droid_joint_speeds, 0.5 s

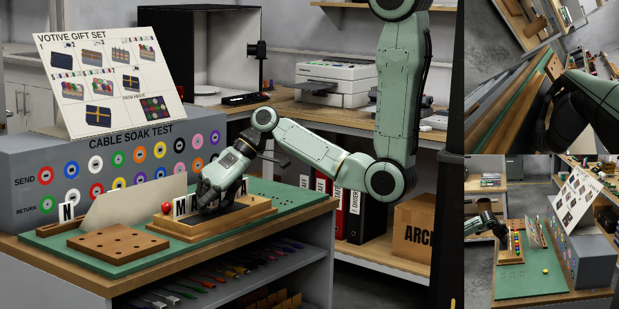R joints 2 -6 118 34 -85 -86, 492 95 54, 39 -7 -92, 16 99 -1, 21, tips 21 28 128, 23 82 128, 8 54 76, -14 52 68. Torso joints 727. Base. Camera -462 1568 627, 51 -83 -24, -85 -52 1

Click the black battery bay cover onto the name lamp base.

[0.01, 0.00, 0.09, 0.00, -0.07, 0.04, 0.95, -0.007, -0.036, 0.016, -0.009, 0.036, 0.021, 0.000, 0.000, 0.000, 0.000, 0.000, 0.000, 0.002, 0.000, 0.000, 0.000]
